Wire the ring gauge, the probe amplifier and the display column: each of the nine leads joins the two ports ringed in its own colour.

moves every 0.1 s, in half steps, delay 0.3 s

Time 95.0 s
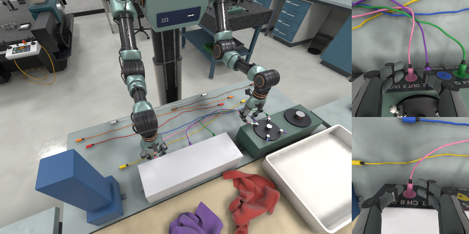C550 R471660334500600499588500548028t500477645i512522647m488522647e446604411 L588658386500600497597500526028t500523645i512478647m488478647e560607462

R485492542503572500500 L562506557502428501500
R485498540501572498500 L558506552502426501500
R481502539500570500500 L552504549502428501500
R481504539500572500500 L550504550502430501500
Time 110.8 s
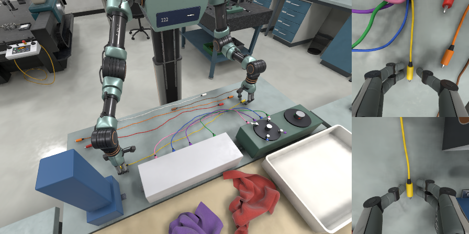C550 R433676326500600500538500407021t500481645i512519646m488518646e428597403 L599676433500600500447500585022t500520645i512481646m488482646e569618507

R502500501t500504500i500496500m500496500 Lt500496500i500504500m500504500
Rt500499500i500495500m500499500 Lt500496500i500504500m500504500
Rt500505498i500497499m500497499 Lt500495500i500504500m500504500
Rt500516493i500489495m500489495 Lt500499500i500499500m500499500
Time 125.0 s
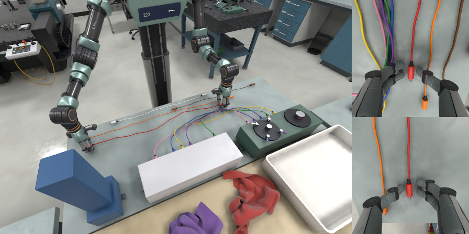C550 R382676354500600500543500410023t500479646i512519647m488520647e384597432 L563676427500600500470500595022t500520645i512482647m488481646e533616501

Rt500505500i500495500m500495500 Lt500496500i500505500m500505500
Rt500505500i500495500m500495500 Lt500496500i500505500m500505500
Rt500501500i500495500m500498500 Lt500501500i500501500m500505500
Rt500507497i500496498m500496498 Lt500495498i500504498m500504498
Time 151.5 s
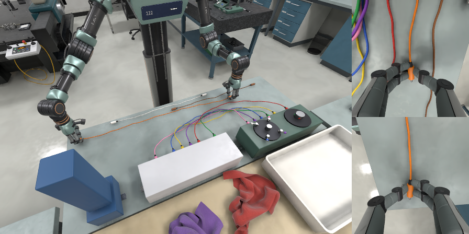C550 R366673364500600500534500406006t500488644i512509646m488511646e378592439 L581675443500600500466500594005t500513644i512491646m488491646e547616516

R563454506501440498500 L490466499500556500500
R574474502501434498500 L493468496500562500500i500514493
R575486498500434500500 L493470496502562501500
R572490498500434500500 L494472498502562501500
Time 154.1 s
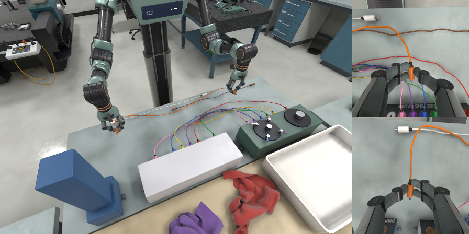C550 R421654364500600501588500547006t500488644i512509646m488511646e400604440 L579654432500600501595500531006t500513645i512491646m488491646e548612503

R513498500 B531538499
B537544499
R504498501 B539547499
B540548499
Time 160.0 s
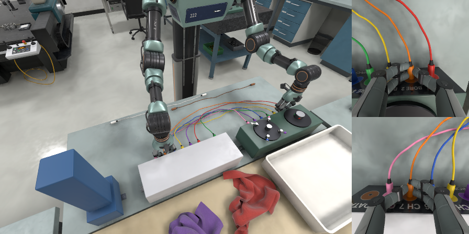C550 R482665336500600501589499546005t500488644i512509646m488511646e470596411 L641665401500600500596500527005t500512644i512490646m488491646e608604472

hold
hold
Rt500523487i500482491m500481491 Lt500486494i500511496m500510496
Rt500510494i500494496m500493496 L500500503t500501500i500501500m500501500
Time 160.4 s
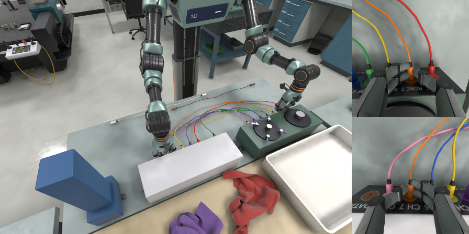C550 R482665336500600500589500546005t500488644i512509646m488511646e468599414 L641665401500600499596500527005t500512644i512490646m488491646e607606474

Rt500495500i500508500m500506500 Lt500501500i500499500m500499500
Rt500489501i500512501m500511501 Lt500502500i500497500m500497500
Rt500488502i500513502m500512501 Lt500503500i500496500m500496500
Rt500492501i500508501m500508501 Lt500508500i500490500m500490500
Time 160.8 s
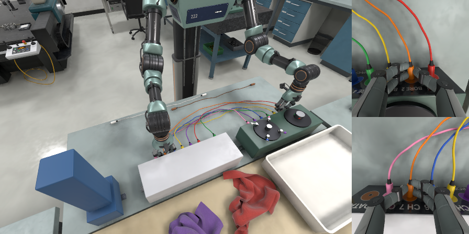C550 R482665336500600500589500546007t500487644i512510646m488511646e468599414 L641665401501600499596500527008t500514645i512489646m488490646e607606475

Rt500498500i500503500m500503500 Lt500509500i500490500m500491500
Lt500505500i500493500
Rt500501500m500499500 Li500497500
hold
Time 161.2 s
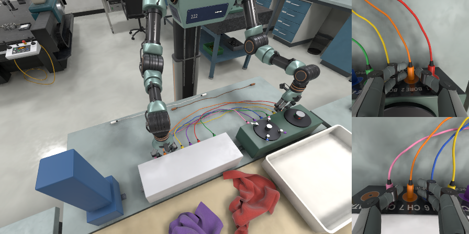C550 R482665336500600500589500546029t500476646i512522647m488522647e468599414 L641665401501600499596500527016t500518645i512485646m488485646e607606475

R499488507 L498488506m500499500
R496468515 L495472512
R486452535 L490456531
R478446563 L480448554
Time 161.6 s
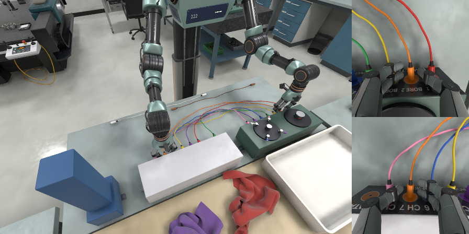C550 R482665336500600500589500546029t500477645i512522647m488522647e468599414 L641665402501600499596500527028t500523645i512478646m488479646e607606475

R482456590500510500500 L475456576500490500500
R496474607500528500500 L475472592500470500500
R511490611501546498500 L481488597500452500500
R519500605501558498500 L485500592500440503500
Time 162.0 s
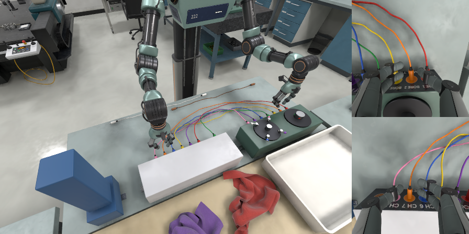C550 R479657343500600500589500546028t500477645i512522647m488522647e460603421 L638657407501600499596500527028t500523645i512478646m488478646e606610481

R521506593501564498500 L491506582500436503500
R520506582501564498500 L494506576502434501500
R518504578503564500500 L492504572502432501500
R518504581503566500500 L491506573502432501500
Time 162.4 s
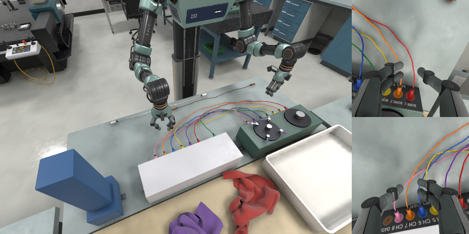C550 R480654368500600499599500511028t500477645i512522647m488522647e448609438 L633654429501600498579500561028t500523645i512478646m488478646e604617499

R515504581500566500500 L490506570502434501500
R515506581500566500500 L491506573500432503500
R518506581501564498500 L492504574499432502500
R518504584501562498500 L491506576500434500500
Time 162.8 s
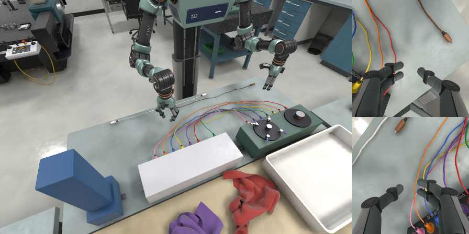C550 R484655385500600500593500463028t500477645i512522647m488522647e445612451 L631655445501600500540500592028t500523645i512478646m488478646e606618516

R519504586500560500500 L490506578502436501500
R519506589500558500500 L490506580500440503500
R517504582500544500500 L492506574499454502500
R514504567502528501500 L492504562499470502500
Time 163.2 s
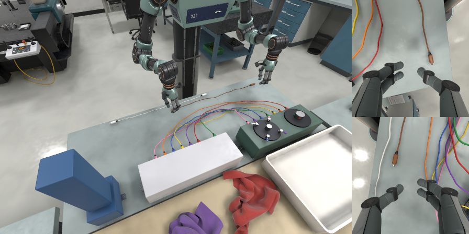C550 R487656401500600499570499428028t500477645i512522647m488522647e445615467 L629657459501600500497500600028t500523645i512478646m488478646e612613535

R508502541502512501500 L495502537500486500500
R501500517 L497500513
R499500502501500498500
R497502497
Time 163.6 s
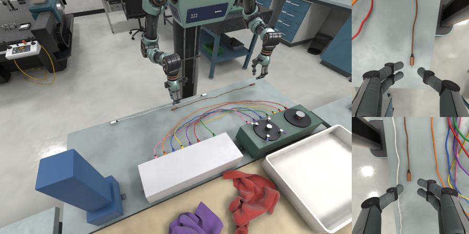C550 R491658419500600499541500409028t500477645i512522647m488522647e454615487 L627658475500600499462501593028t500523645i512478646m488478646e622600553

hold
hold
hold
hold
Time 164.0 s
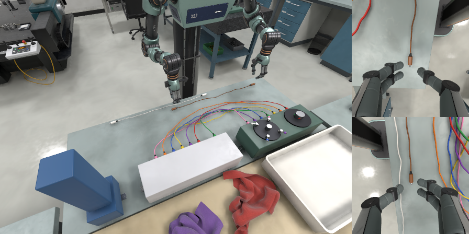C550 R491658420500600500541500409028t500477645i512522647m488522647e455615489 L627658476501600500462500592028t500523645i512478646m488478646e623598555

R500500500
L497500500
hold
R499500502
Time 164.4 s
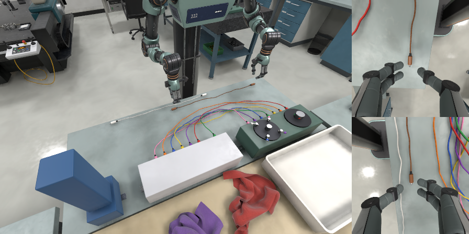C550 R491658420500600500541500409028t500477645i512522647m488522647e455615489 L627658476500600500462500592028t500523645i512478646m488478646e623598555

hold
R499502502 L499500502
R498514499 L499512502
R497530497 L497528500
R497544497 L497542500502500501500
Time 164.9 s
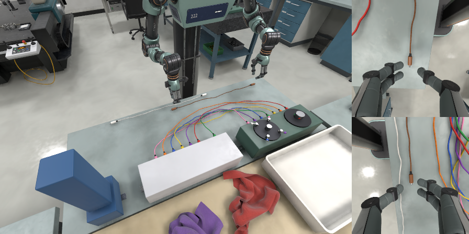C550 R491658420500600500541500409028t500477645i512522647m488522647e455615489 L627658476500600500462500592028t500523645i512478646m488478646e623598555

R500554497 L498552499
R500554497 L498552499
R498548499 L498548499
R499536502 L497536500
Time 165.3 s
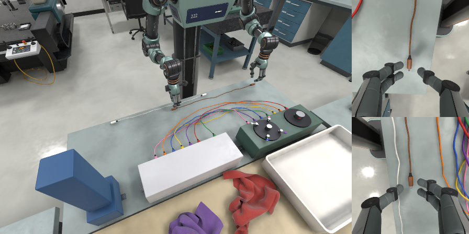C550 R491666420500600500541500409028t500477645i512522647m488522647e456615490 L626666476500600501462499592028t500523645i512478646m488478646e617602554

R499524502 L497522500
R499512502 L499512502
R500504500
hold
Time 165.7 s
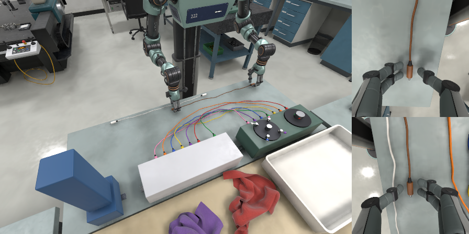C550 R491675419500600500541500409028t500477645i512522647m488522647e457615491 L626675476500600501462499592028t500523645i512478646m488478646e609607552

hold
Rt500504500i500495500m500495500 Lt500496501i500504501m500504501
hold
Rt500505500 Lt500495500i500505500m500504500
Rt500505500i500495500m500495500 Lt500494500i500506500m500506500
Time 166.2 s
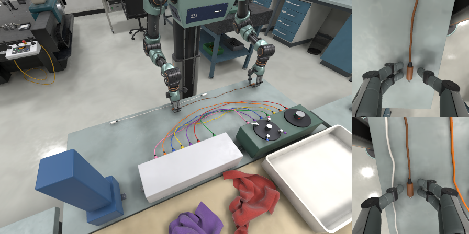C550 R491676419500600500541500409028t500477645i512522646m488522646e457615491 L626676476500600500462500592028t500523645i512478646m488478646e608607552

Rt500505500i500495500m500495500 Lt500494500i500506500m500506500
Rt500505500i500495500m500495500 Lt500494500i500506500m500505500
Rt500505500i500495500m500495500 Lt500494500i500506500m500506500
Rt500505500i500495500m500495500 Lt500494500i500506500m500506500
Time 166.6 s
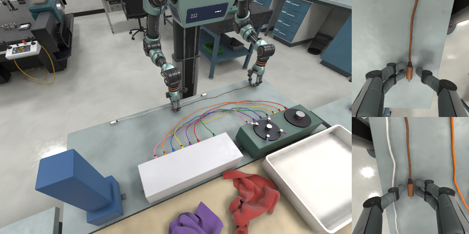C550 R491676420500600500541500409020t500480646i512517646m488517646e458615491 L626676476500600500462500592020t500519646i512482647m488483647e608607552

Rt500506500i500495500m500495500 Lt500498499i500502499m500501499
Rt500502499i500499500m500499500 Lt500487494i500509496m500508496
Rt500512495i500493497m500493497 Lt500477488i500516492m500516492
Rt500523488i500485492m500485492 Lt500470483i500522489m500522489
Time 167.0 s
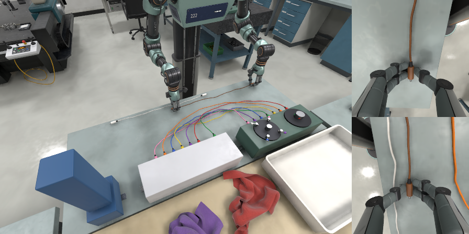C550 R491676420500600500541500409012t500483646i512511647m488511647e458615491 L626676476500600501462499592010t500515647i512488647m488488647e608607552

Rt500530484i500479489m500479489 Lt500472484
Rt500528484
Rt500527485
hold
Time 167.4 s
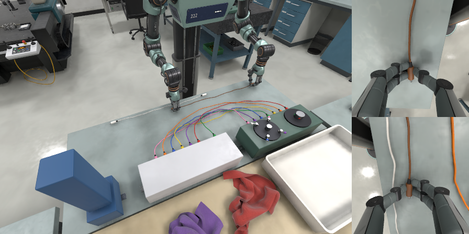C550 R491676419500600500541500409008t500485645i512510646m488509646e458615491 L626676476500600501462499592006t500513645i512490646m488490646e608607552

hold
hold
R503492500 L497488497
R509472502 L490468494
R516446506500494500500t500524488i500481491m500481491 L482442490499506502500t500475487i500519491m500519491
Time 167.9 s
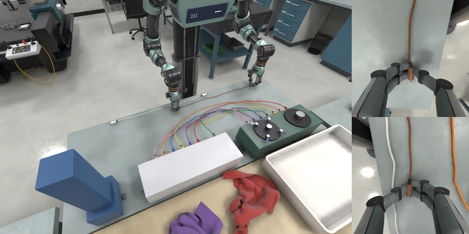C550 R491676419500600500541500409006t500486644i512509646m488509646e458615491 L626676476500600500462500592006t500513645i512490646m488490646e608607552

R524422509500482500500t500518491i500486493m500486493 L475418487499516502500t500481490i500515493m500515493
R533420491500466500500 L476418464500534500500
R545440459500450500500t500520491i500484493m500485493 L480442428500552500500t500479490i500516493m500516493
R550466432500440500500t500519491i500485493 L482470401500562500500t500477488i500518492m500518492
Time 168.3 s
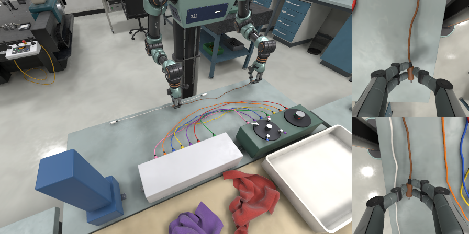C550 R494668420500600500544500410007t500486645i512509646m488509646e460615492 L624667474499600500465500594006t500512645i512490646m488490646e609607552

R547484419502436501500m500486493 L484486395501566498500t500474486i500520490m500520490
R544492420502432501500 L486492399501568498500t500477487i500518491m500518491
R543494427500432500500 L488492406498570499500t500474486i500520490m500520490
R543494434498434499500 L490492413498568499500t500475486
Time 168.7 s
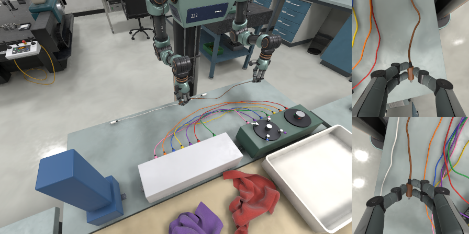C550 R504657411500600500575500433007t500486645i512509646m488509646e475619485 L620657458499600500503500600006t500513645i512490646m488490646e601616536

R541492435498436499500 L490494416498566499500t500478489i500517492m500517492
R542492431500434500500 L490494413498566499500t500481491i500515493m500515493
R543494427500434500500 L489492407498568499500
R546494424498436499500 L489492402500566500500
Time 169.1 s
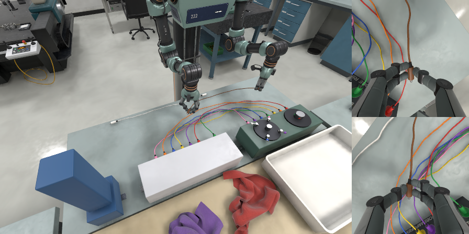C550 R513656394500600500598500478007t500486645i512509646m488509646e485620468 L618655437500600500552500586006t500512645i512490646m488490646e589620510

R549492421498440499500 L489492399500562500500
R542492431498452499500t500521490i500483492m500484493 L490492413497550500500t500479490i500516493m500516493
R531494450498468499500t500524488i500481490m500481491 L492494435497534500500t500477487i500518491m500518491
R518494473498482499500t500526486i500479489m500479490 L494496464498518499500t500474486i500520490m500520490
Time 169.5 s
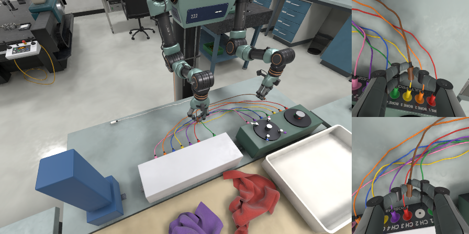C550 R524655378500600501597500526007t500486645i512509646m488509646e493616451 L616654416499600501586500551006t500513645i512490646m488490646e586616489

R508494491498492499500t500521490i500483492m500483492 L496494486498508499500t500479489i500516492m500516492
Rt500518491i500485493m500486493 Lt500481491i500515493m500515493
hold
L500500503
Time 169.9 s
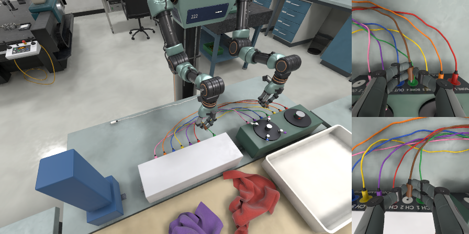C550 R530654368500600500589500546006t500486645i512509646m488509646e498612440 L614654403500600500595500531006t500512645i512490646m488490646e586611477

hold
hold
R499498502 L500500500
hold
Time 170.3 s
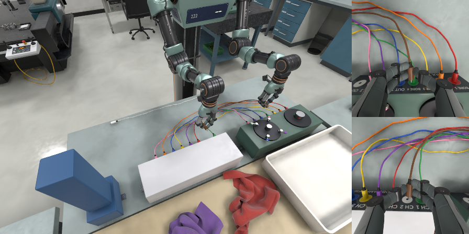C550 R530654368500600500589500546007t500486645i512509646m488509646e498611440 L614653403500600500595500530006t500513645i512490646m488490646e586611476

L500498503
hold
hold
hold
B500496500
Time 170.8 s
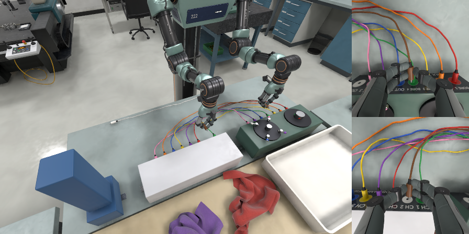C550 R530654368500600500589500546007t500486645i512509646m488509646e498611440 L615654403500600500595500530006t500513645i512490646m488490646e586611476

B499489500
B499480500
B498471500
B498464500
B497456500
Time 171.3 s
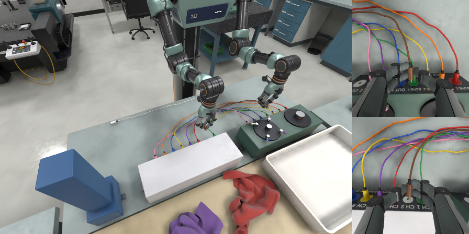C550 R529654368500600500589500546007t500486645i512509646m488509646e496611439 L614654403499600500595501530006t500513645i512490646m488490646e585611476

B497450500
B497445501
B497441501
B496437500
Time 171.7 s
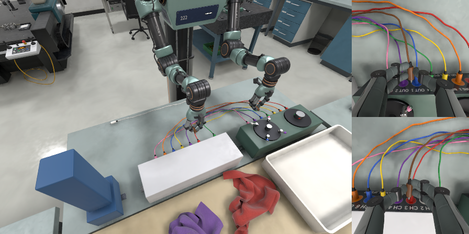C550 R514654363500600500589500546007t500486645i512509646m488509646e482611434 L599654398500600500595500530006t500513645i512490646m488490646e570611471

B496434500
B496430500
B496430500
B495430500
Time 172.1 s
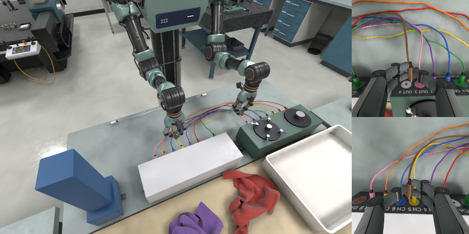C550 R494654355500600500589500546007t500486645i512509646m488509646e458611425 L578654390500600500595500530006t500513645i512490646m488490646e546611462

B495429501
B496431501
B496435500
B496439500
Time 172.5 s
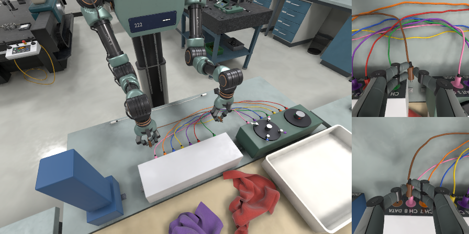C550 R461654344500600500589500546007t500486645i512509646m488509646e429611415 L546654379500600500595500530006t500513645i512490646m488490646e518611452

B497443500
B497448500
B497455500
B498462500
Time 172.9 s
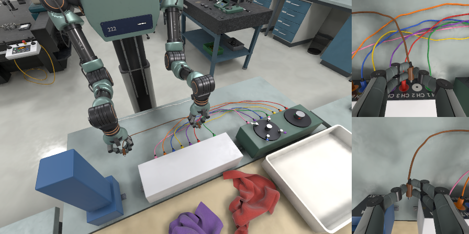C550 R434654334500600500589500546007t500486645i512509646m488509646e402611406 L519654370500600500595500531006t500513645i512490646m488490646e491611443

B498470500
B498477500
B499485500
hold
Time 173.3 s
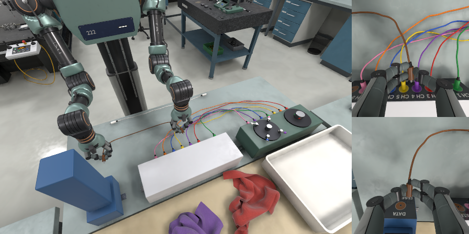C550 R415654327500600500589500546007t500486645i512509646m488509646e383611399 L499654363500600500595500531006t500513645i512490646m488490646e472611436

hold
hold
hold
hold
